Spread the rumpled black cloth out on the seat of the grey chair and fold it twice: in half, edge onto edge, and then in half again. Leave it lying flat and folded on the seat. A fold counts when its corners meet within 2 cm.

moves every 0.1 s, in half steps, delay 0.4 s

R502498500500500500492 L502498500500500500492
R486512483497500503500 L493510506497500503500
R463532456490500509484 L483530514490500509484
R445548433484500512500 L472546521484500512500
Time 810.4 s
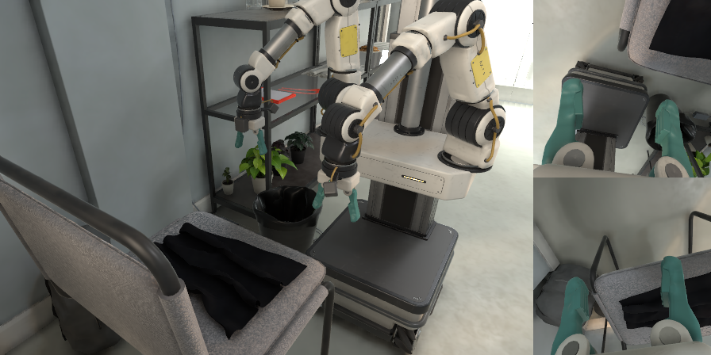C529 R488614489500600500581500442072e548516511 L536615411500600500419500558072e595525447

R439550426482500512492 L470550522484500512476
R438550429482500512500 L470548522484500512500
R437550427482500512492 L471548524484500512492
R439550426483500514500 L470546522482500512500
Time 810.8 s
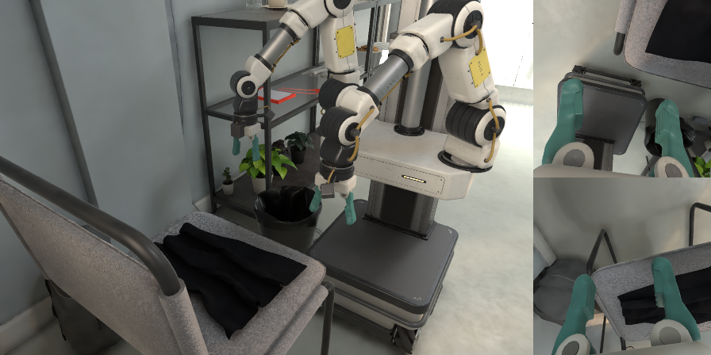C529 R483618483497600496581500442056e543516509 L533619413497600496419500558066e594526447

R439550426483500514492 L472546521482500512492
R439550426481500515500 L471548524482500512500
R438550429481500515500 L470548522485500514500
R452536446486500512500 L478534518488500511500
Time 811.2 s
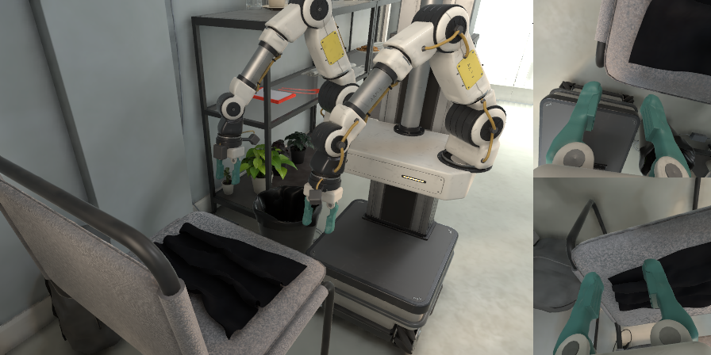C529 R470629469490598485581499442040e528522502 L527629417489598485419500558039e589528450

R479516472 L492514508
R496500493497500503500 L500500502
R502496500
hold
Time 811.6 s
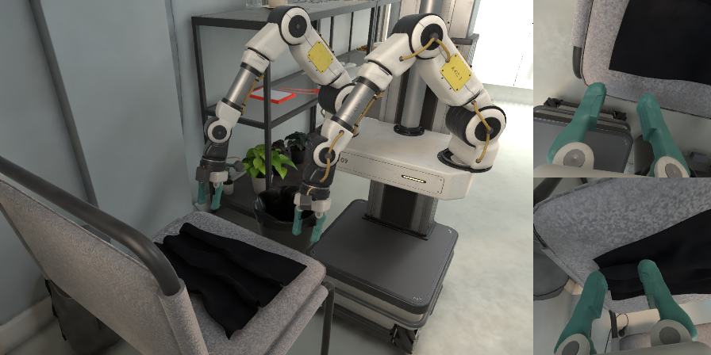C529 R458640454482595474581500442032e515531496 L521640421481595474419500558031e581533456

hold
hold
R502496501
R502494501
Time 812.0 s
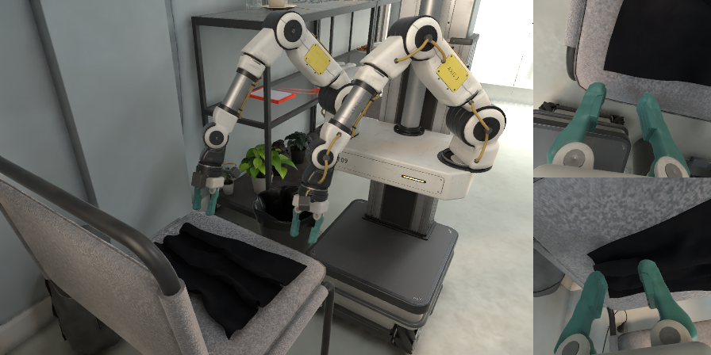C529 R457641452480594472581500442032e512534495 L520640422480594472419500558031e580534458

hold
L502498500
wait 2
R501524485493490506500
R500548473484482510500
R498552474482480511500
R498540482484484510500
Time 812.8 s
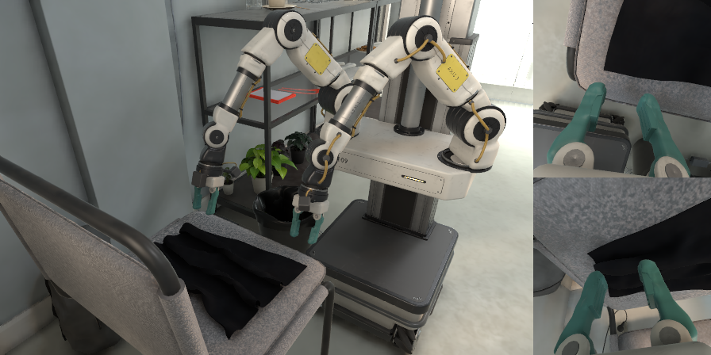C529 R457640453480594472581500442032e512533495 L520640422480594472419500558031e580534458

R500528490491490506500
R501524496
R501516498
R500510500
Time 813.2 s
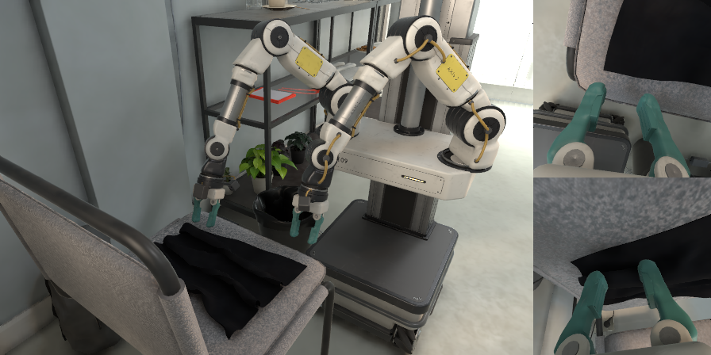C529 R456649448479590462587500451032e504539500 L520640422480594472419500558031e580534458

R500504500
hold
hold
hold
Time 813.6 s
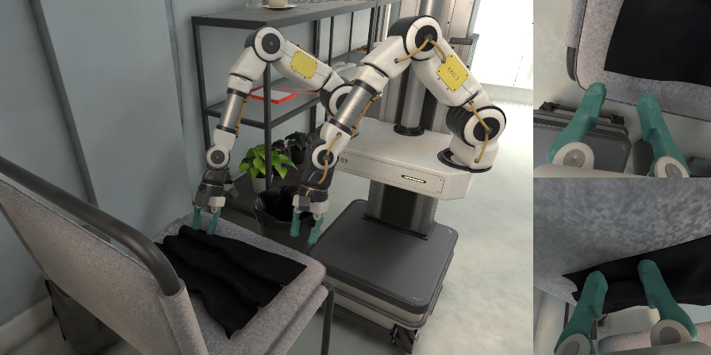C529 R456654447478588459589500454032e500544503 L520640422480594473419500558031e580534458

R505498503
R508496508
R517496521
R525496535
R533498543
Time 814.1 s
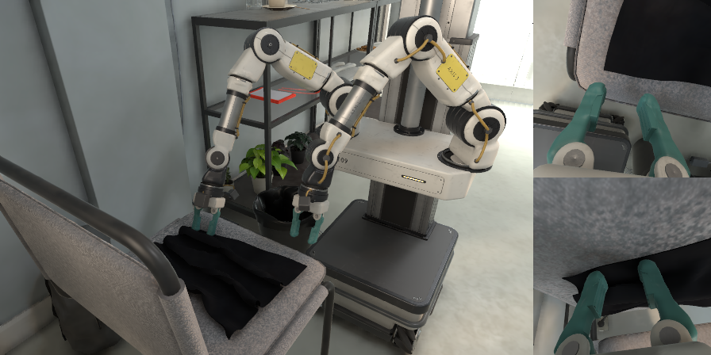C529 R456654447478588459589500454032e499545503 L520640422480594472419500558031e580534458

R533498543
R524494533
R513488521
R505474513503504497500
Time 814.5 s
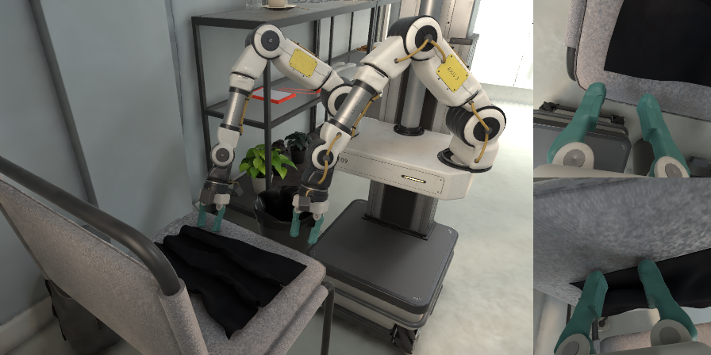C529 R459654452478588459589500453032e500543507 L520640422480594472419500558031e580534458

R497458515509510494500
R485446532516518490500
R476440547520522489500
R480456538513516493500
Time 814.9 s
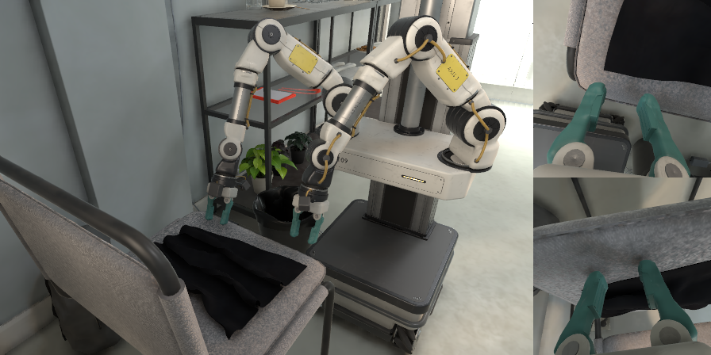C529 R464653458478588459588500453032e501541513 L520640422480594472419500558031e580534458

R492480516505508497500
hold
hold
hold
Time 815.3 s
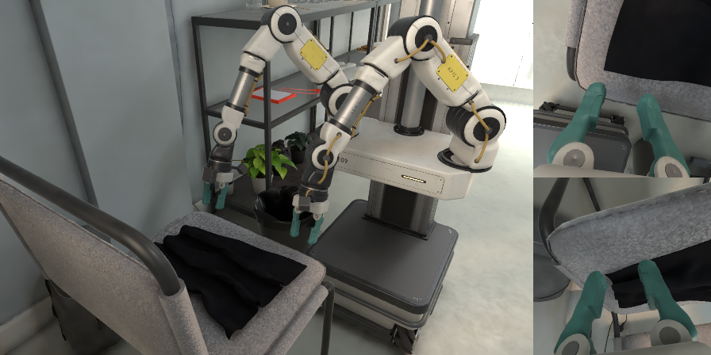C529 R460642465480593471582500443032e510532506 L520640422480594472419500558031e580534458

R495512454495492503500
R489526412488486509500
R489536404482482511500 L502498500
R491532428482484511500
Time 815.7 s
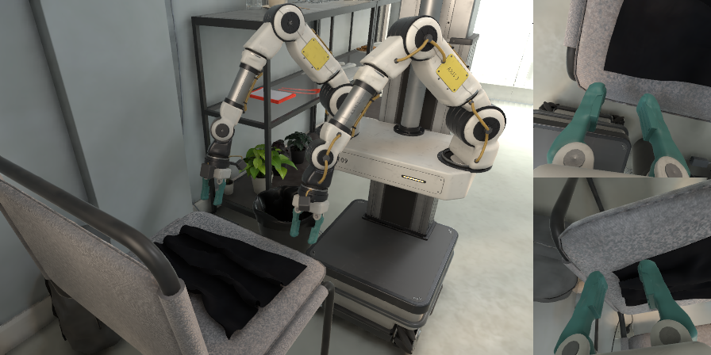C529 R460642466480594472581500442032e512531505 L520640422480594472419500558031e580534458

R492530457488490509500
R492530477495496505500
R495530489
R497526495
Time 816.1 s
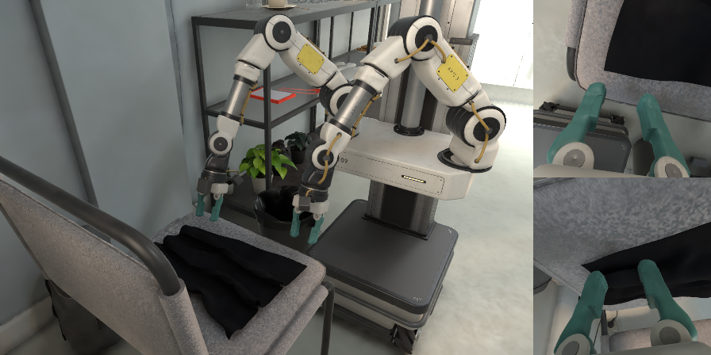C529 R458647451479590462586499449032e506537502 L520640422480594473419500558031e580534458

R500516498
hold
hold
R502502501
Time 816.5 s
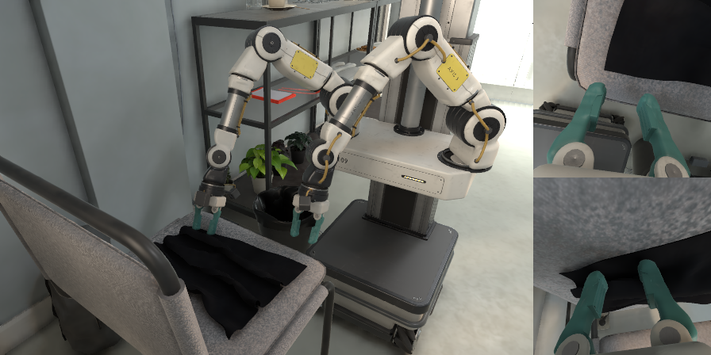C529 R456654447477588459588500452032e500544503 L520640422480594472419500558031e580534458

R503500505
R510500514
R519500526
R527500535
R530500538
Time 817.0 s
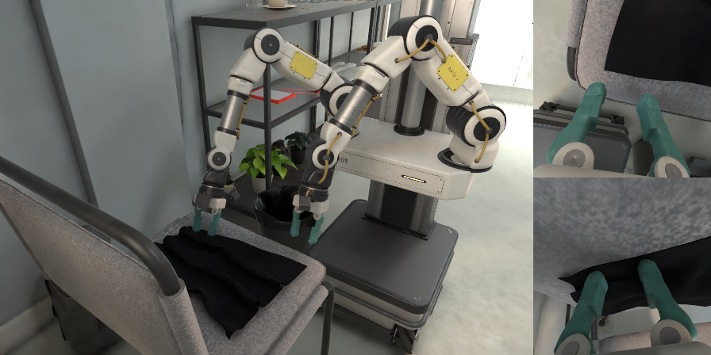C529 R456654447477588458588500452032e499545503 L520640422480594472419500558031e580534458

R527500537
R524500533
R518494522
R512486514501500498500
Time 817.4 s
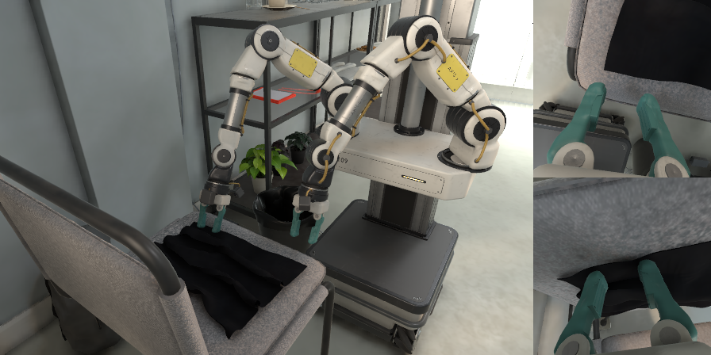C529 R460654452477588458588500452032e499544507 L520640422480594472419500558031e580534458

R503470512505504497500
R498456517511510493500
R489446531516516490500
R484444543518518489500
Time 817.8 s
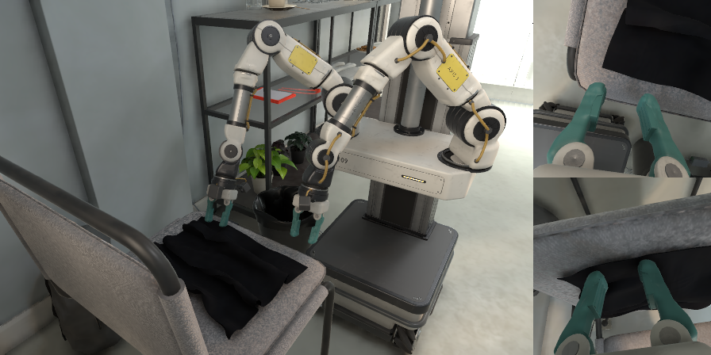C529 R463654457477588459588500452032e500542512 L520640422480594472419500558031e580534458

R488460534513514493500
R495480515
hold
hold
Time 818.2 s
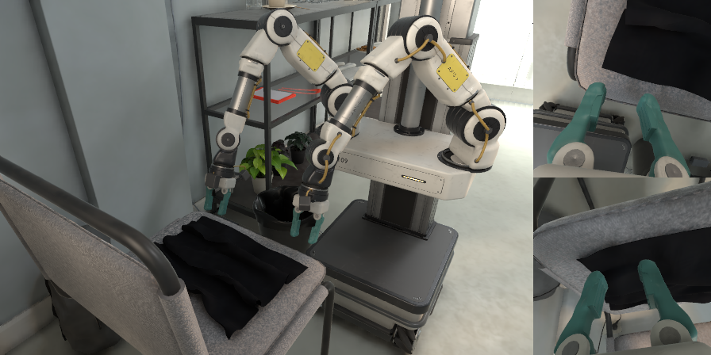C529 R462645462479592467584500445032e507534507 L520640422480594472419500558031e580534458

hold
R492514494489494507500 L493516487488504509500
R485526487477490514500 L484532475478508518500
R480532486472488519500 L481540472472510521500
R484524485470488520500 L484534475472510521500
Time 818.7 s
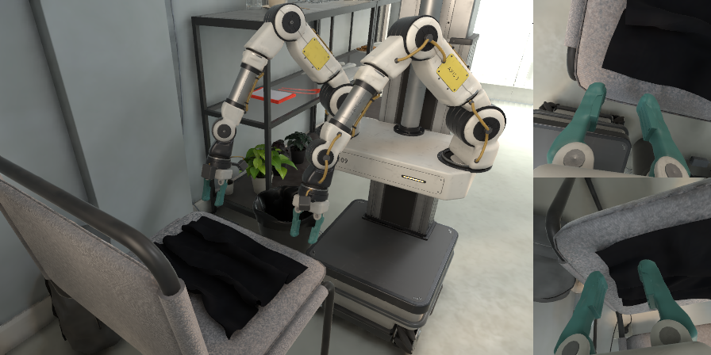C529 R461642465480594472581500442032e512531504 L520640422480594472419500558031e580534458

R489522488473490517500 L488530482476510520500
R492520492479494513500 L491524488481508517500
R494520493488496509500 L496522491
R497520495495500505497 L499522496495502503497
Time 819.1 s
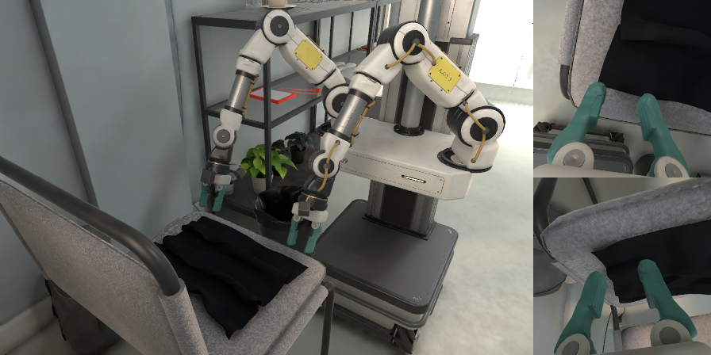C529 R458646463475588460584499446032e505537515 L518646418471588463421500561031e575539465

R499516496499500502500 L500518498
R503510497500500500489 L498512500500500500490
R506504499 L495504503
R511502495500500500490 L496504507500500500490
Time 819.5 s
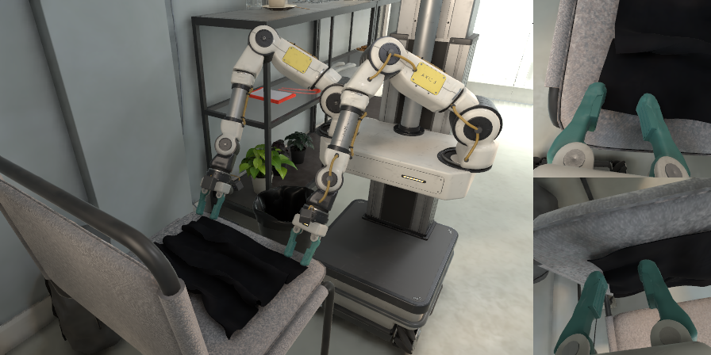C529 R456651461470579447587500451032e498549530 L516651415460579454424500565031e569550476

R515502492500500500490 L490504511
R513502493500500500494 L490504511500500500494
R513502493500500500495 L492504510500500500494
R507500496500500500507 L497502505500500500505
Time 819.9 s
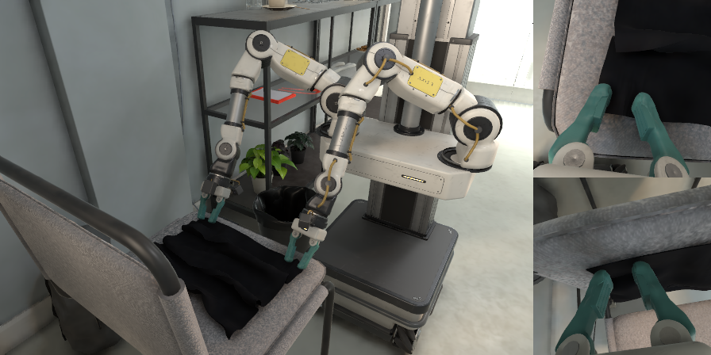C529 R456654460470579447587500451021e496552531 L515654415460579454424500565021e568552476

R505500497 L497502505
hold
hold
R504500499500500500495 L500504500500500500495
